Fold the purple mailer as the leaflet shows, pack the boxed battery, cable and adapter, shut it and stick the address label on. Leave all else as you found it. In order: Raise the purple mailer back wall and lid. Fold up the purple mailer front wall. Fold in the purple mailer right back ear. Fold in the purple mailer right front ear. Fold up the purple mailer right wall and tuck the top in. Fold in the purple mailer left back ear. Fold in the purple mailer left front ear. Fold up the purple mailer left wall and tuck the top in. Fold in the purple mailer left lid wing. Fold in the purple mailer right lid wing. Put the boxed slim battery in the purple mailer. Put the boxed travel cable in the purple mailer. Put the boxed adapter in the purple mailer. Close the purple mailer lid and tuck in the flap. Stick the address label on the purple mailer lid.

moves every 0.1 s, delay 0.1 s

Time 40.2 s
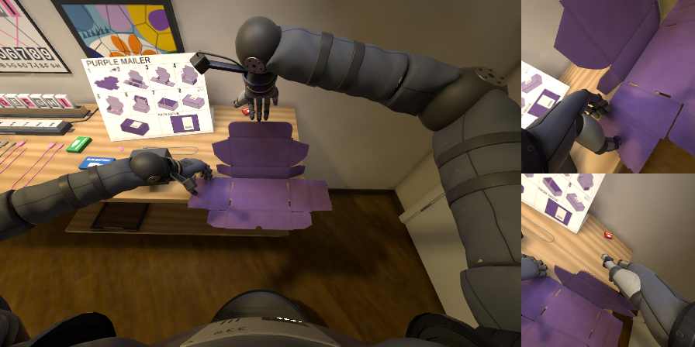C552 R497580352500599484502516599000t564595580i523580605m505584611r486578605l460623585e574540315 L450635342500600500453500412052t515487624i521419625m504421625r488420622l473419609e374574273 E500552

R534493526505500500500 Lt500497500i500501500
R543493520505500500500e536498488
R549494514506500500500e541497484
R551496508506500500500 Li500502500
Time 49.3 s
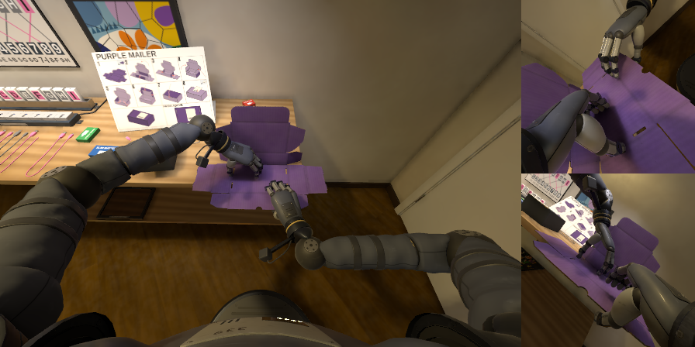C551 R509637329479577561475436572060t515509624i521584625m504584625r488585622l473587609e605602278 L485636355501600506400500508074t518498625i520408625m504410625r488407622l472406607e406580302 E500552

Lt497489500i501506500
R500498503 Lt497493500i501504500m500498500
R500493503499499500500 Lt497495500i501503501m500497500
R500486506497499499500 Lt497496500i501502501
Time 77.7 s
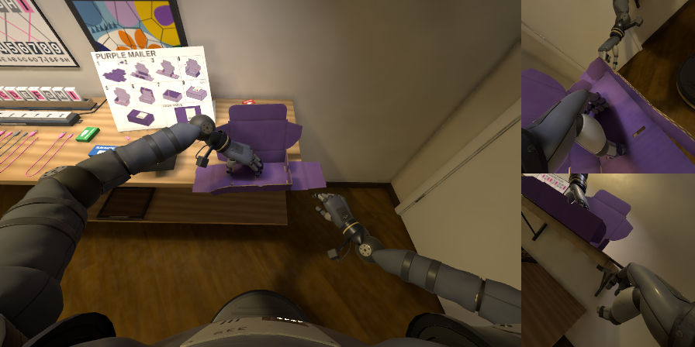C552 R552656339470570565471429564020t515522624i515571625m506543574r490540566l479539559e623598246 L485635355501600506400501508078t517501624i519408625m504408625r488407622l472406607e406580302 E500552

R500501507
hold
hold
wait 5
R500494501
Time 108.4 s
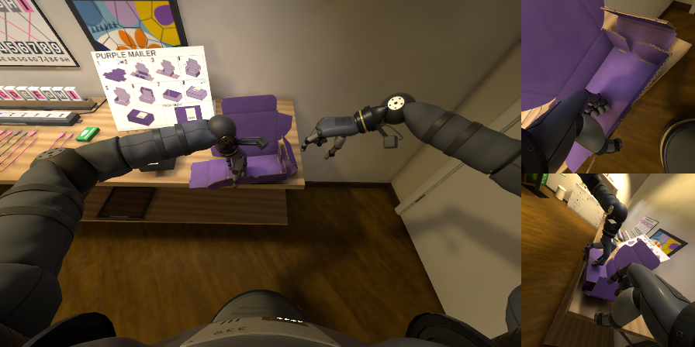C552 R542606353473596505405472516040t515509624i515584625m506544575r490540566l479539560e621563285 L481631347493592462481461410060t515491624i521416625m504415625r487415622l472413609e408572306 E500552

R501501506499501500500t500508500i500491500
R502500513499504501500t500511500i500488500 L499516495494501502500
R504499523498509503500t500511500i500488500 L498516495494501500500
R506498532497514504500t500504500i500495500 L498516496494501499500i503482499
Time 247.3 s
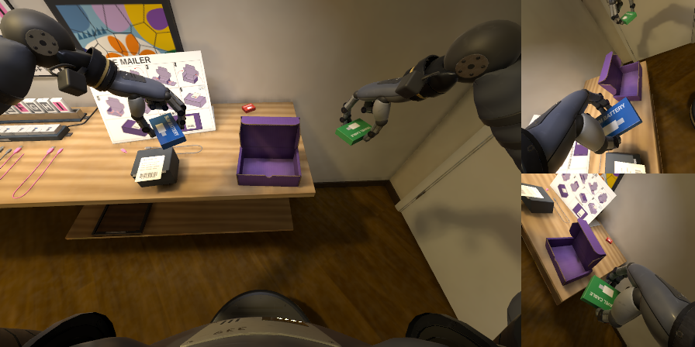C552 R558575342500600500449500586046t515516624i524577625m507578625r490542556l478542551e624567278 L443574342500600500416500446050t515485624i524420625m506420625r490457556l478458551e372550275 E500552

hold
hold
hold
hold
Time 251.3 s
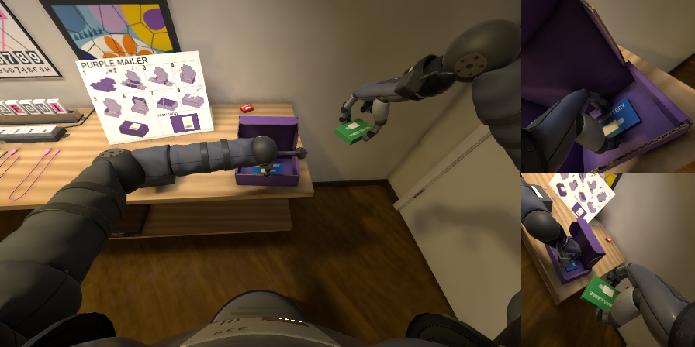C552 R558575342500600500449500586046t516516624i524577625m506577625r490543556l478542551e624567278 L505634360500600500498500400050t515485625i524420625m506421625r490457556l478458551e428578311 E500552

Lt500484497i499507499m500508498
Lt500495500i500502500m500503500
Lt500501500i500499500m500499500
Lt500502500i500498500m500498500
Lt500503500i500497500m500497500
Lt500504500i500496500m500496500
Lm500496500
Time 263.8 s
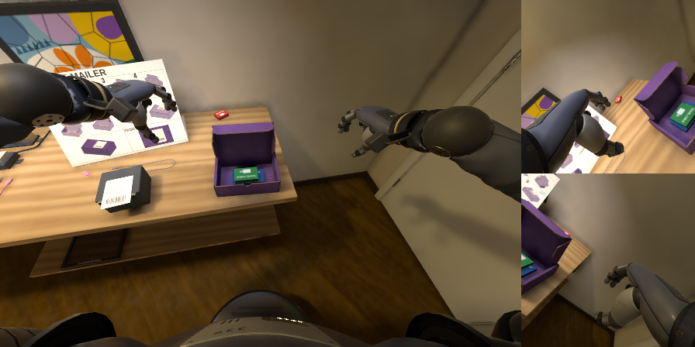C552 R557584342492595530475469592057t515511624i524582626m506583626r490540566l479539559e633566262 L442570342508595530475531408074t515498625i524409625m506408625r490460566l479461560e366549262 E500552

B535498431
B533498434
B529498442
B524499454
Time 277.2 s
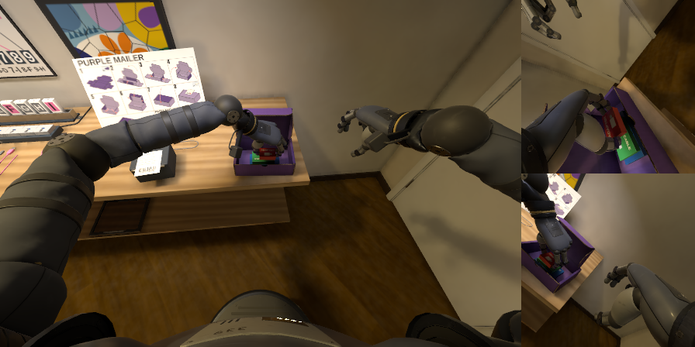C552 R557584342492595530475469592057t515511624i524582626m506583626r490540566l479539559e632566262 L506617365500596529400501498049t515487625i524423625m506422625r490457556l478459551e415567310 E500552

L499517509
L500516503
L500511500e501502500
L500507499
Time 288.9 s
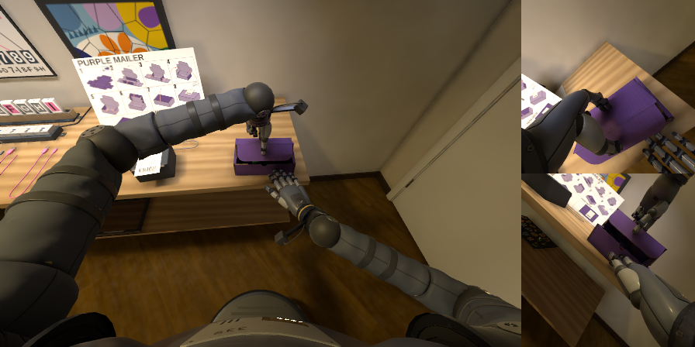C552 R517644331484591538465459584029t555604574i527643596m505653602r482645598l460623585e605614253 L502610366501599490501490401067t515494624i524413626m506411625r490460566l479461559e427566314 E500552

L500503502505500500500l500500498
L500504502505500500500m500504500r500500498
Rm500500501 L500504502506500500500t501494500i500504500m500504500
L500505503506500500500t501493500i500504500
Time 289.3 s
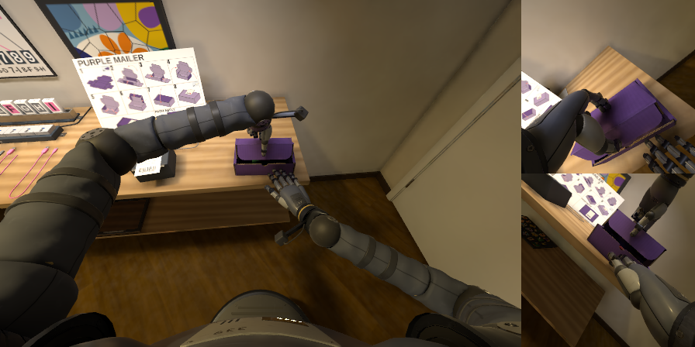C552 R517644332484591538465459584029t555604574i527643596m505653602r482645598l460623585e605614253 L502612367501600496501496400061t514491624i523415626m506415624r490459564l479461558e427567314 E500552

L500505503505500500500t501493500m500503501e499500500
L500507502504500500500t501492500i501503500
L499509500m500503500
Rm500500499 L499509498501499500500i500503500m500504500
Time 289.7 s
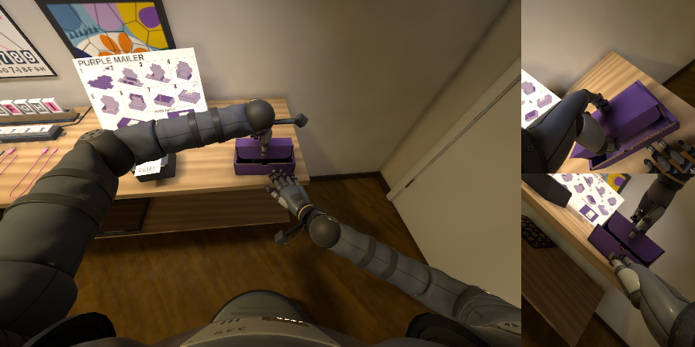C552 R518644332484591538465459584029t555604574i527643596m505653602r482645598l460623585e605614253 L503613368500600504501504400056t515489625i523419626m506418625r490460563l479461557e426568313 E500552

L499509498501499500500r500500499l500500499
Rm500500499
Lt501491499i500503500m500505500r500499498
L499505500498500501500t501490499i500504500r500499498l500499498
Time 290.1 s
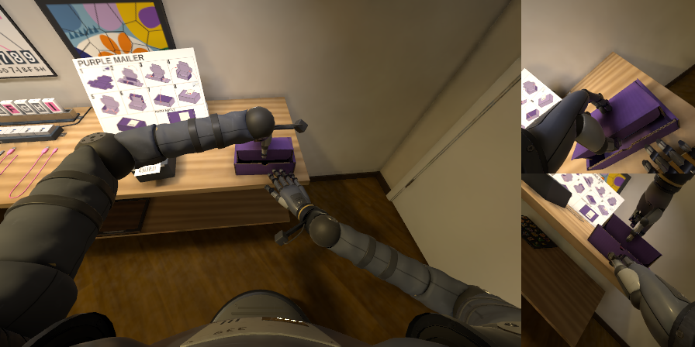C552 R517644332484591538465459584029t555604574i527643596m505653602r482645598l460623585e605614253 L502615367501600507502507400055t515489625i524419626m507418625r490460563l479461557e425569313 E500552

Lt501488499i500505500m500506500r500500497
Lt500490499r500500497l501499498
Lt500493499i500504499m499505500l501499498
Lt500496499i500502499m499504500r499499498l500499498
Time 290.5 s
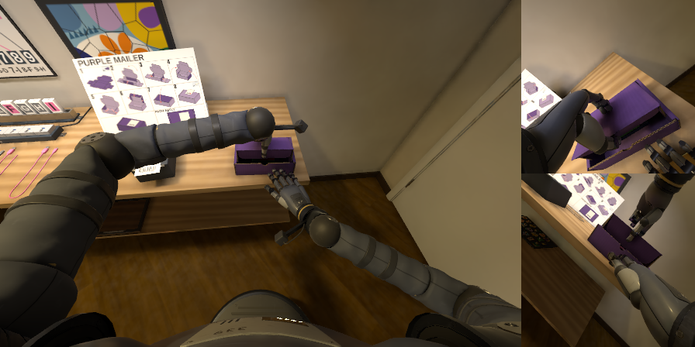C552 R517644332484591538465459584029t555604574i527643596m505653602r482645598l460623585e605614253 L502614367500600508501508400051t515486625i524420626m507419625r490459559l479460554e425569313 E500552

Lt500497500i500502500m499503501r499499499l500500499
L499505497t500501500i500499500m500500501r500500501l501501501
L499505494t500506500i500493501m500495501r500500504l501501504
L499506491t500509500i500490500m500492500r500501504l500501504
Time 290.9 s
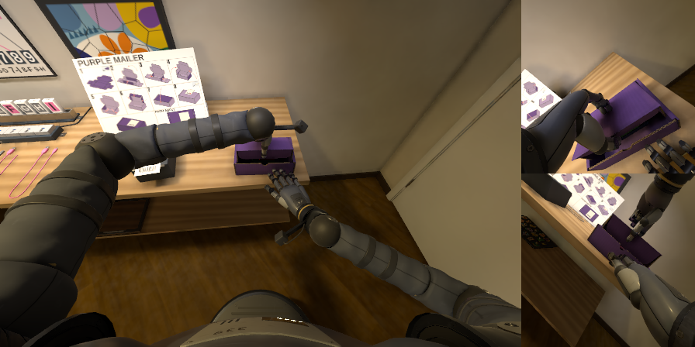C552 R517644332484591538465459584029t555604574i527643596m505653602r482645598l460623585e605614253 L502615367500600508501508400054t515487625i524420625m507418625r490458558l479459553e425569313 E500552

L499505489497500500500t500508500i500491500m499493500
L500504487497500500500i500494499m499496500r500500502l500500502
L500504486497500500500t500502500r500500502l500500502
Rm500499501 L500504487497500500500r500500502
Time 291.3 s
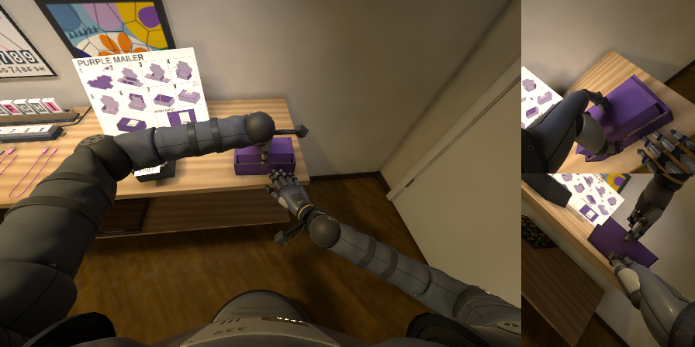C552 R517644331484591538465459584029t555604574i527643596m505653602r482645598l460623585e605614253 L502616362500600505501505400074t515497625i524408625m506406625r490459563l478460557e424570312 E500552

L500503490497500500500m500505501r500500502
Rm500501500 Li500501501r500500502
Li500502501m500506501l501501501
Rm499500500 Lm500506500
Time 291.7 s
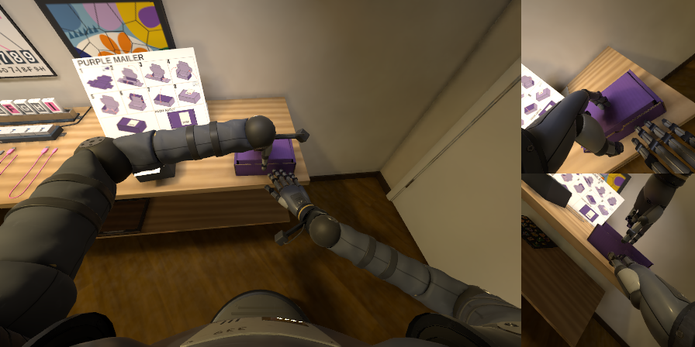C552 R518644331484591538465459584029t555604574i527643596m505653602r482645598l460623585e605614253 L502617358500600503501503400075t515497625i524408625m506406625r490459565l478460559e424571312 E500552

Rm499501498 Lm500506500
Rm499500499 L499501499m500506500
Rm500501499 L500502496498500500500m500506500
L500503493497500500500
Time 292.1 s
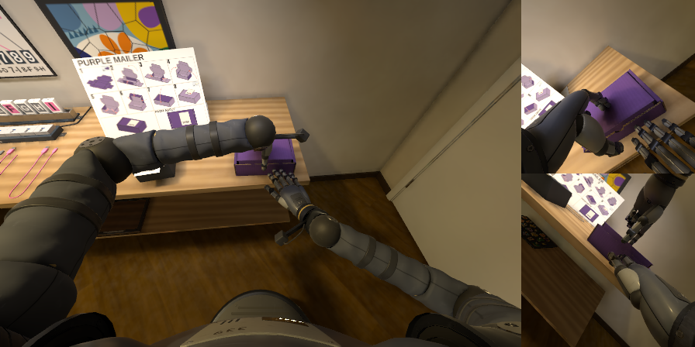C552 R517644331484591538465459584029t555604574i527643596m504653602r482645598l460623585e605614253 L502617358500600503501503400073t515497625i524410626m506409625r490459566l479461560e424571312 E500552

L500504490496500500500
L500506488495500500500e499499500
L500508489495499499500m500503500e499502499
Rm499501499 L500509492m500502500e498505498
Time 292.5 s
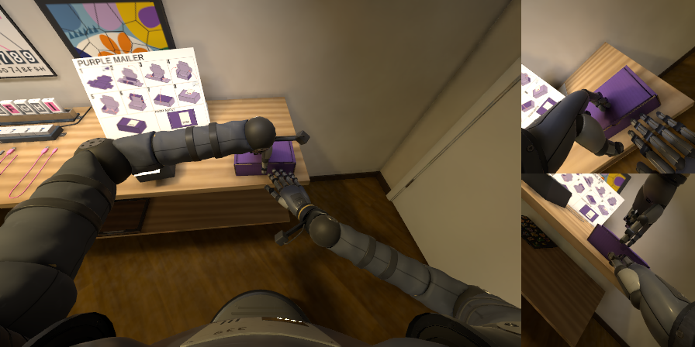C552 R517644331484591538465459584029t555604574i527643596m505653602r482645598l460623585e605614253 L502618354500600498501498400072t515497625i524410626m506411625r490459566l479461560e423571312 E500552

L500508495
L500506497m500500501
Lm500500501
Lm500500501
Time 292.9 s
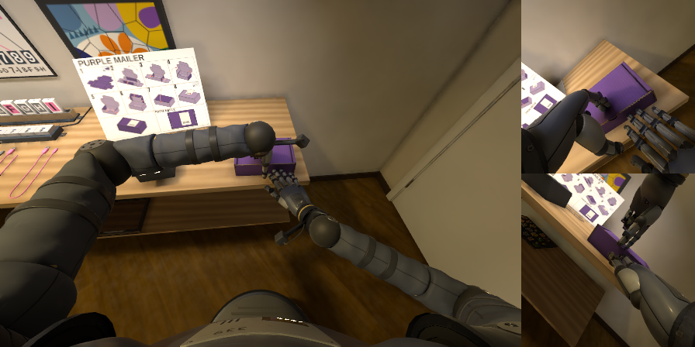C552 R518644332484591538465459584029t555604574i527643596m504653602r482645598l460623585e605614253 L503620352501600497502497400072t515497625i524408626m506412625r490459566l479461560e423572312 E500552

Li499502500
Lm500499501
R501500500 L499504499t500497500i500504500m500505501
R504498497m499501498 L499498499t500489500i500512500m500512501
R508496493 L498490499t500489500i500512500m500512500
R517492490499498499500m501500500 L493481498501501500500t500489500i500511500m500512500
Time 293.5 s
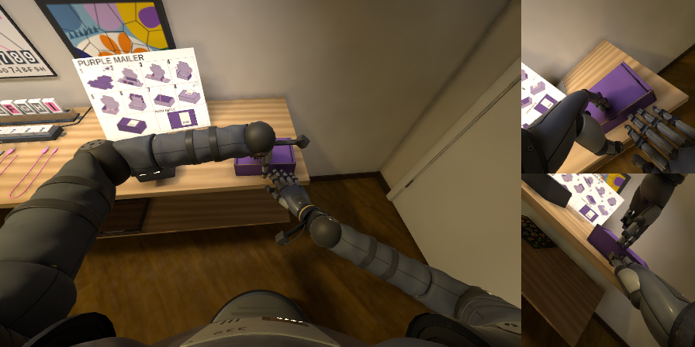C552 R518644331484591538465459584030t555604574i527643596m504654601r482645598l460623585e606614253 L502620352500600496502496400065t515494625i524413626m506414626r490459566l479461560e423572311 E500552

R526487490498496499500 L484476494505501500500t500490500i500512500m500512500
R534482494497493498500m501499501 L469483489511502499500t500491500i500512500m500505500
R540478499496490497500e545443506 L455492485515503498500t500490500i500506500m500506500e448497479
R543477503495489497500 L447499482517503498500t500498499i500502499m500503499e441500469
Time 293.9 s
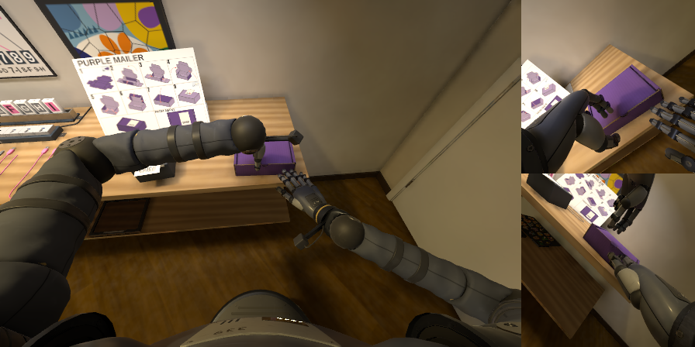C552 R529639327483592535459462583030t556604574i527643596m505654601r482645598l460623585e617603251 L495612350501600504500504400036t515481625i524429626m506430626r490459566l479461560e414569309 E500552

R544476504494488497500 L446501481518503498500t501486496i499508498m500511497r500500498l500500498e441502461
R541477505494488496500 L448502481517503499500t500497499i500502499m500502499r500501500l500499500e444503455
R536478508495489496500 L450501482516503499500t501487497i499506499m500505498r500500498l500500499e448502449
R525480514495489494500 L449501482517503498500t499505502i501497501m500497502r500500501l500500501e450497441
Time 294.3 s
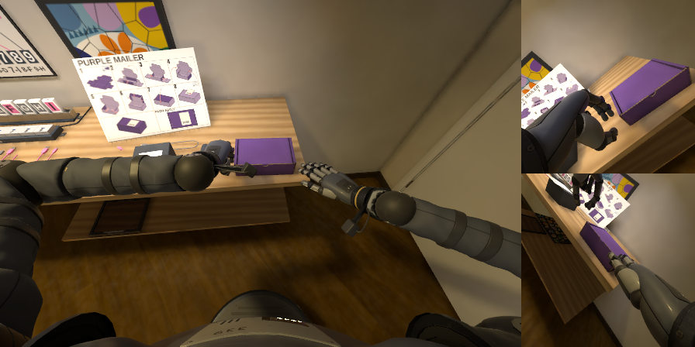C552 R547629328484596524443471577029t556604574i527643596m505653602r482645598l460623585e633575252 L473611343504595530496530405018t516470622i523436624m506437624r490460565l479461559e389570293 E500552

R515482520494488492500 L447502482518503498500t500496500i500502500m500502500r500500499l500500499e453492433
R507483524493487490500 L446503482518503498500t499507502i501496501m500496502r500500501l500500501e459487428
R503484525493486489500 L445503482518503499500i500498501r500500501e468481428
R502484525494485489500 L445503482519503499500
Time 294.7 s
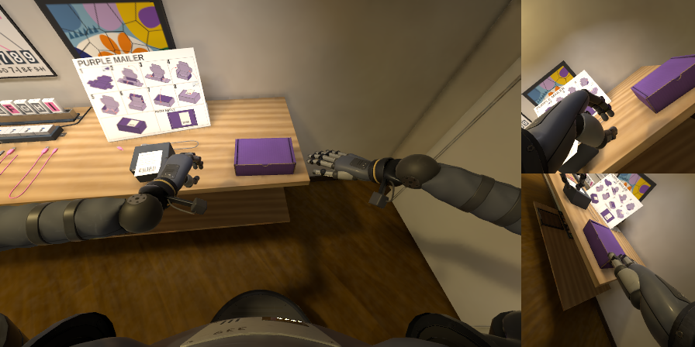C552 R556621336492599514428484567029t555604574i527643596m505653602r482645598l460623585e634567258 L450611336508584554493554416018t515469623i523435625m506436624r490460565l478461559e369566265 E500552

R503484526494486489500 L446503482519503498500
R503484526494486489500 L447504482518503498500
R502484526494486489500 L448504484517503499500
R502485527494486488500 L459506490516501499500
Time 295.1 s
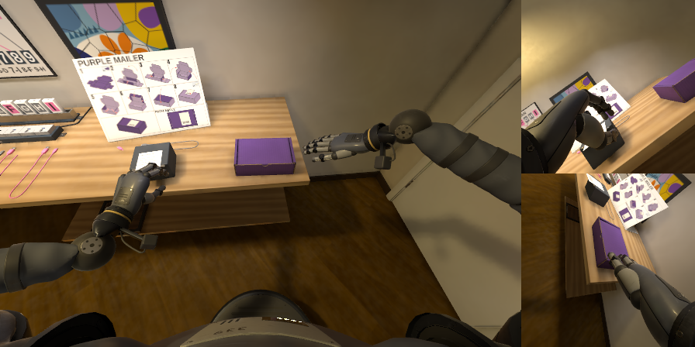C552 R558613348508600504412505548029t555604574i527643596m505653602r482645598l460623585e624568278 L424612327513564576491577437026t515474624i523433626m506433626r490460566l478461560e361553237 E500552

R502485527494486488500 L473508497515499499500
R502485526495487489500 L487510504513497498500
R503485526495487489500 L495511509512495498500
R503485525494487488500 L499512510511494499500
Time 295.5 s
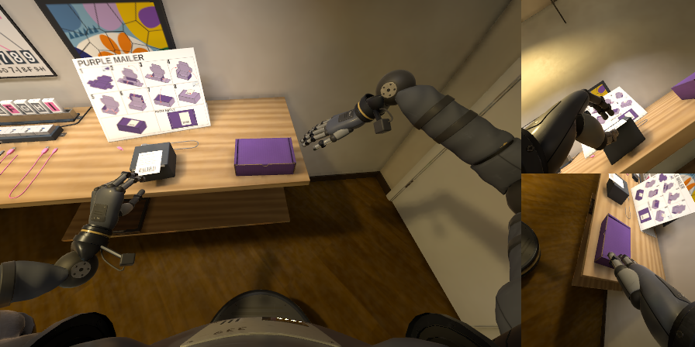C552 R559606359524597499407524528029t555604574i527643596m505653602r482645598l460623585e612564294 L414615327512546588494589454026t515474624i523433626m506433626r490460566l478461560e362559241 E500552

R502485524494487489500 L499512510511494499500
R501487520496489491500 L499510508509495499500
R501491514498492493500 L500507505506496499500
R502495507499496496500 L500503502503498500500e504507511
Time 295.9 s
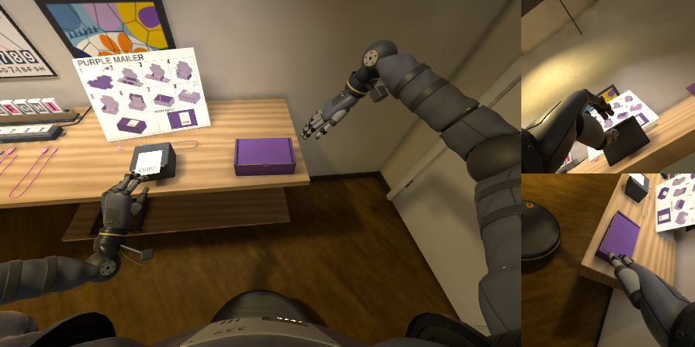C552 R561601368537593497408538510029t555604574i527643596m505653602r482645598l460623585e602560303 L413618331507534594498594467026t515474624i523433626m506433626r490460566l478461560e364567248 E500552

Le501500505
hold
hold
R499500500 L499500504500499500500
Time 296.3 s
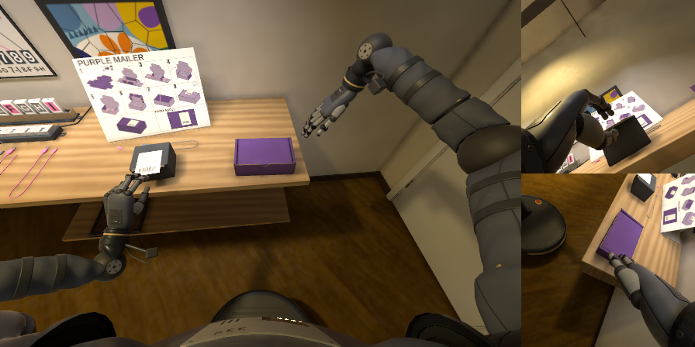C552 R561599370541591497409541506029t555604574i527643596m505653602r482645598l460623585e599558305 L413619331505531595498595469026t515474624i523433626m506433626r490460566l478461560e365569250 E500552

L498501508
L497501513
L496500516
L496500517
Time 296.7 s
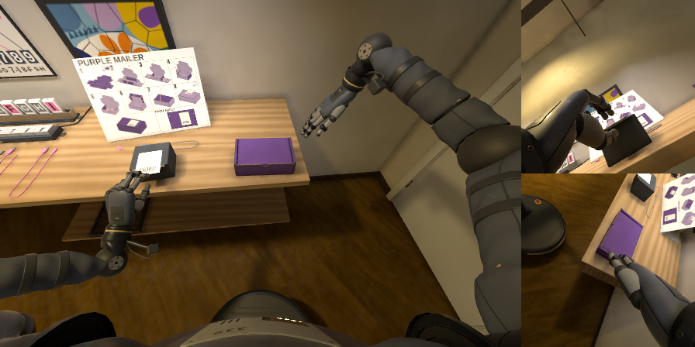C552 R561599370541591497409541506029t555604574i527643596m505653602r482645598l460623585e599558305 L412619335504531595499595469026t515474624i523433626m506433626r490460566l478461560e365570251 E500552

L496500516500499500500
L497500513
L498500510
L498500505
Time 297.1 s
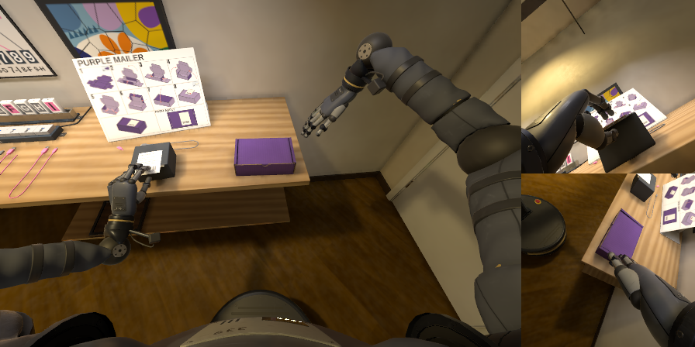C552 R561599370541591497409541507029t555604574i527643596m505653602r482645598l460623585e599558305 L410620342504531595499595469026t515474624i523433626m506433626r490460566l478461560e366571254 E500552

hold
hold
hold
Lt500495500i500505500m500505500
Li500506500m500506500
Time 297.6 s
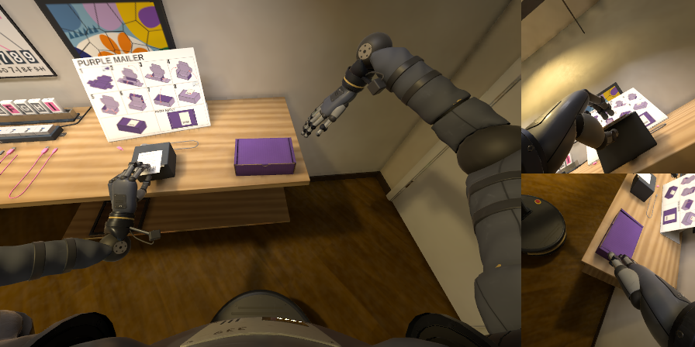C552 R561599370541591497409541507029t555604574i527643596m505653602r482645598l460623585e599558305 L410620343503531595499595469026t515474624i523433626m506433626r490460566l478461560e366571254 E500552

Lt500495500i500506500m500506500
Lt500496500i500506500m500506500
Lt500496500i500506500m500506500
Lt500496500i500506499m500506499
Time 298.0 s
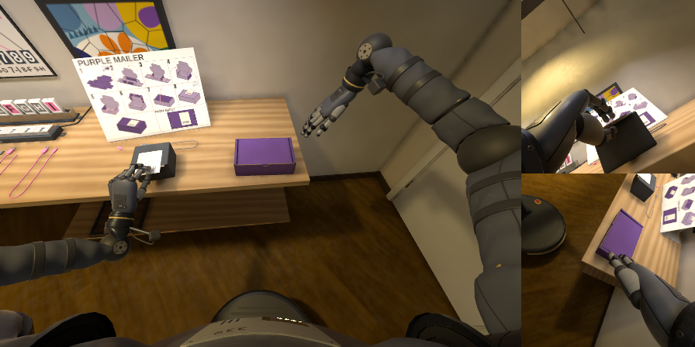C552 R561599370541591497409541507029t555604574i527643596m505653602r482645598l460623585e599558305 L410620343503531595499595469010t515467624i524442626m506442626r490460566l478461560e366571254 E500552

Lt500496500i500507499m500506499
Lt500496500i500506500m500506500
Lt500496500
Lt500496500i500499500m500499500
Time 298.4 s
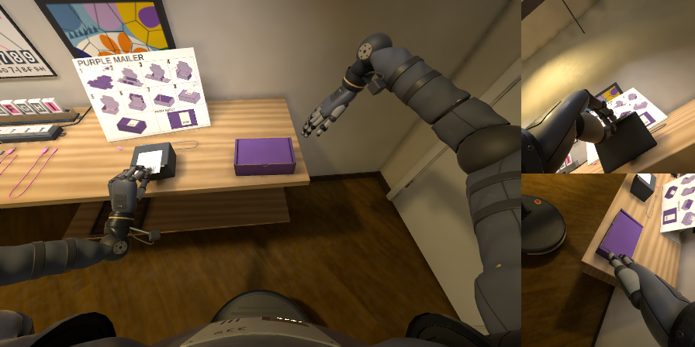C552 R561599370541591497409541507029t555604574i527643596m505653602r482645598l460623585e599558305 L410619343503531595499595469001t515463624i524447626m506447626r490460566l478461560e366571254 E500552

Lt500495500
Lt500498500i499504499m500503499
Lt500497498i499507498m500506498r500500498l501500498
Lr500500497
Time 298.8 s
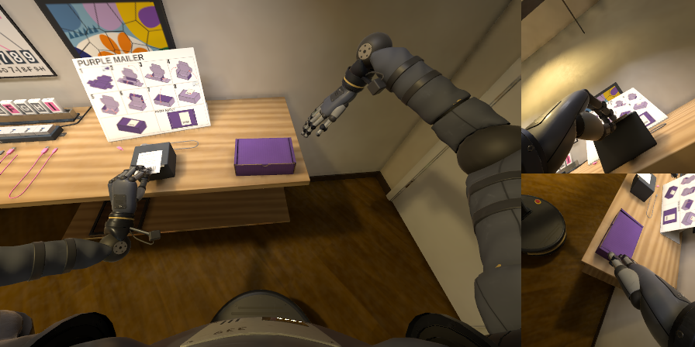C552 R561599370541591497409541507029t555604574i527643596m505653602r482645598l460623585e599558305 L410619343503531595499595469000t515461625i524448626m507447626r490460566l479461559e366571254 E500552

Ll501500497
Lt501496499i499504499m499503499r500500497
L501498498l500499498
L501493496r500499498
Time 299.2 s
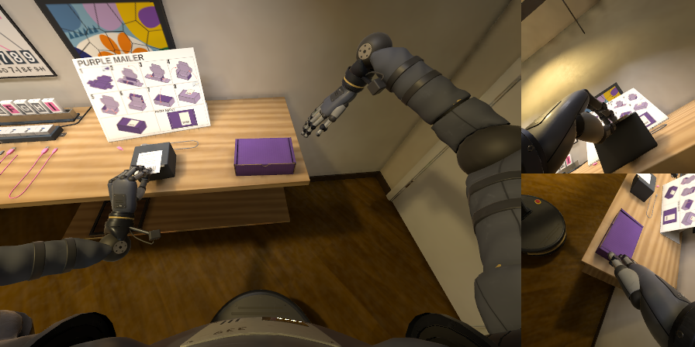C552 R561599370541591497409541507029t555604574i527643596m505653602r482645598l460623585e599558305 L410619343503531595499595469000t515462624i524449626m506448626r490460562l479461557e366571254 E500552

L502487494
L503481491
L502473490
L502469492500501500500
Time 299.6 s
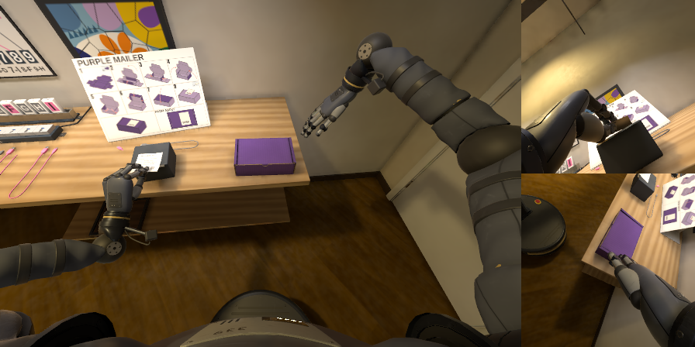C552 R561599370541591497409541507029t555604574i527643596m505653602r482645598l460623585e599558305 L411611340503531595499595469000t515462624i524450626m506449625r490459561l479460556e364566249 E500552

L502473495
L501480496
L500489498
L500496499
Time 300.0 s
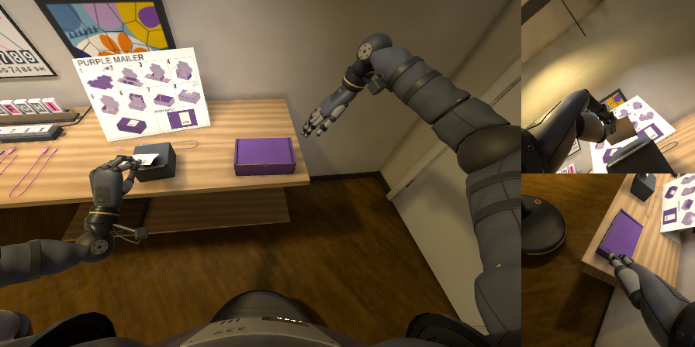C552 R561599370541591497409541507029t555604574i527643596m505653602r482645598l460623585e599558305 L411602338504531595499595469000t515462624i524450626m506449625r490459561l479460556e362560244 E500552

hold
L500500500
L502500501
R500500501 L510500504
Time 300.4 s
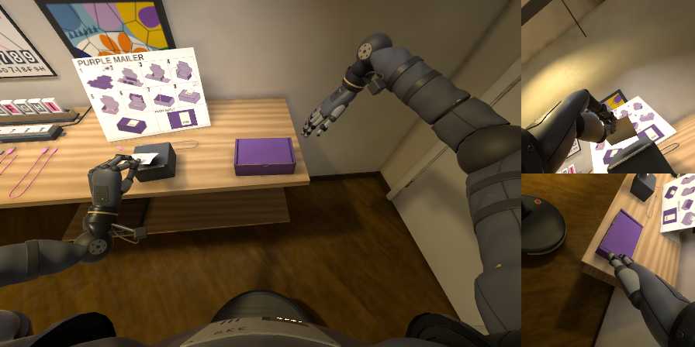C552 R561599370541591497409541507029t555604574i527643596m505653602r482645598l460623585e599558305 L411602338504531595499595469000t515462624i524450626m506449625r490459561l479460556e362560244 E500552

R498501502 L521500507500502500500
R496501504500499500500 L535501512500503500500
R495502505 L546501516500504500500e511521531
R495502505 L552501518500504500500e515523537
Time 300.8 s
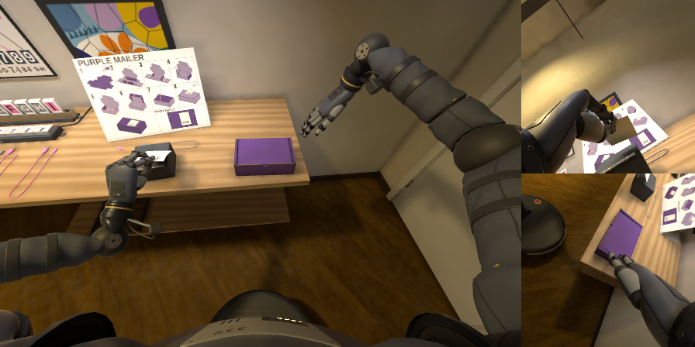C552 R560600371541591497409541506029t555604574i527643596m505653602r482645598l460623585e597558306 L423603342507531595498595469000t515462624i524450626m506449625r490459561l479460556e364565250 E500552

R495502505 L553501518500504500500
R495502504 L553502517500504500500t500495498m500501499l500500499
R495502504 L553501517500505500500
R495502505 L553502518500505500500e527521536
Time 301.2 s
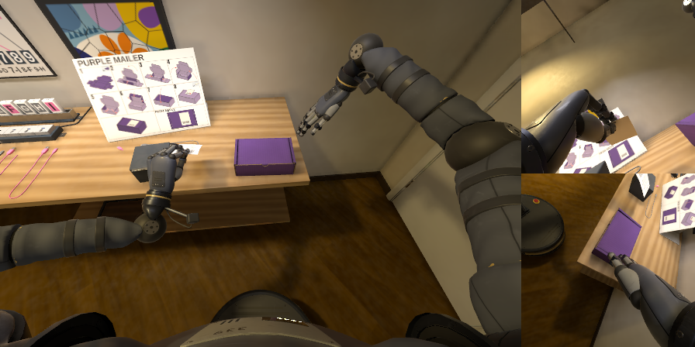C552 R557601374541591497409541506029t555604574i527643596m505653602r482645598l460623585e594558308 L449603351514531594496595469000t515462624i524450626m506449625r490459561l479460555e374578269 E500552

R495502505 L553501518500504500500e530518537
R495502505 L553501518500504500500
R495502505 L553501517500504500500
R495501505 L551502515500504500500e536515528
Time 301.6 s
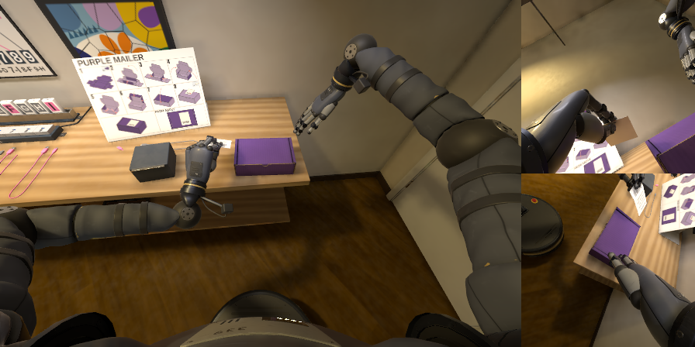C552 R555602376541591497409541506029t555604574i527643596m505653602r482645598l460623585e591558309 L469604358519531593494595470000t515462624i524450626m506449625r490459561l478460555e384584280 E500552

R495501504 L550502512500503500500e537513526
R494502504 L549503508500502500500e538514522
R494502505 L548505504e539515518
R495502505 L545507502e538514514
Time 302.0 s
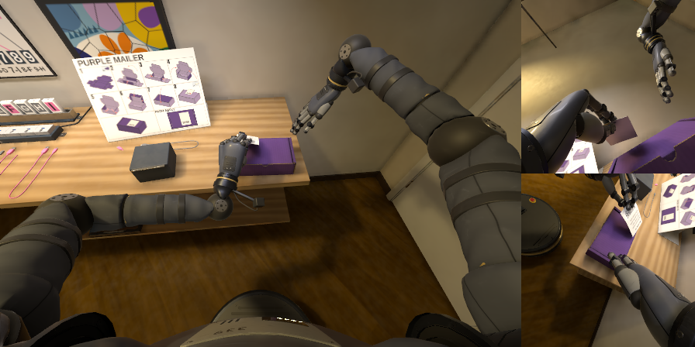C552 R552603378541591497409541506029t555604574i527643596m505653602r482645598l460623585e587558311 L494605363522531593493595470000t515462624i524450626m506449625r490459561l478460555e405593294 E500552

R493502504 L541508501e536513511
R491503502 L530510500
R488504500 L518511499
R486505498 L507510499
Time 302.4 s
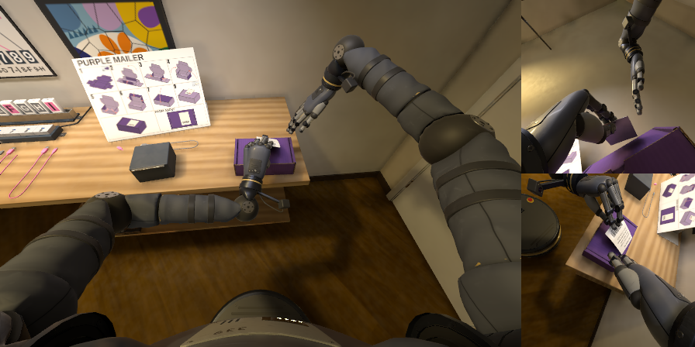C552 R549604379541591497409541506029t555604574i527643596m505653602r482645598l460623585e583558312 L507610363522531593493595470000t515462624i524450626m506449625r490459561l478460555e418598296 E500552

R485505497 L501509498
R485505497 L500508498499501500500
R484505497 L500507498
R484505497 L500506498
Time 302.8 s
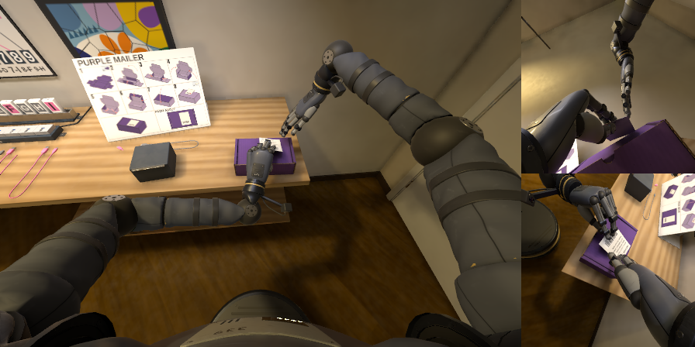C552 R543606378541591497409541506029t555604574i527643596m505653602r482645598l460623585e582559312 L508613363523531592493595470000t515462624i524450626m506449625r490459561l478460555e419599296 E500552

R485505497 L499505498
R485506496 L500505498
R486505496e495500502 L500506498
R489504498 L500505498
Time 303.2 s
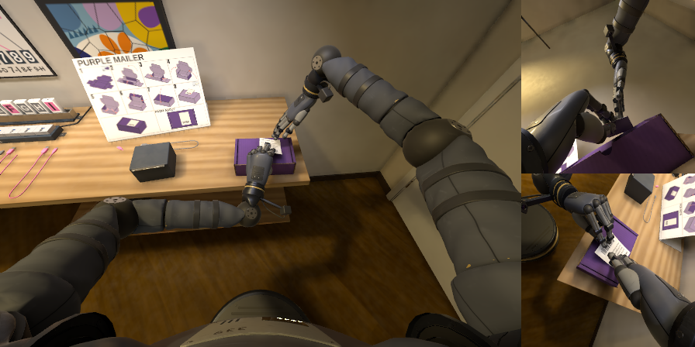C552 R536609377541591497409541506029t555604574i527643596m505653602r482645598l460623585e579561313 L508615362523531592493595470000t515462624i524450626m506449625r490459561l478460555e419600295 E500552

R492502499 L500503499
R496502499
hold
hold
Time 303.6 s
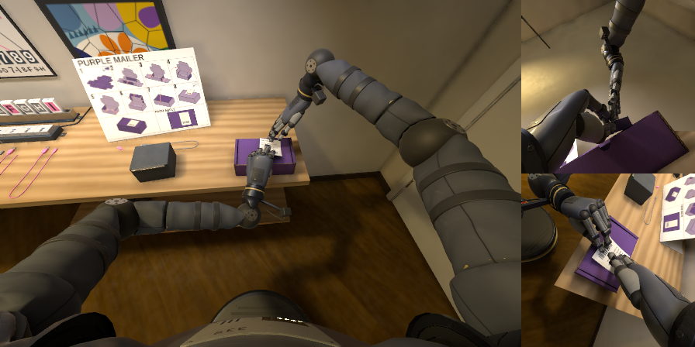C552 R533610376541591497409541506029t555604574i527643596m505653602r482645598l460623585e578561313 L508617362523531592493595469000t515462624i524450626m506449625r490459561l478460555e419601295 E500552

R500500500 L500500499500499500500
R500501500 L501500499500498500500
R500503500 L502500499500498500500
R500504500 L503499499500497500500
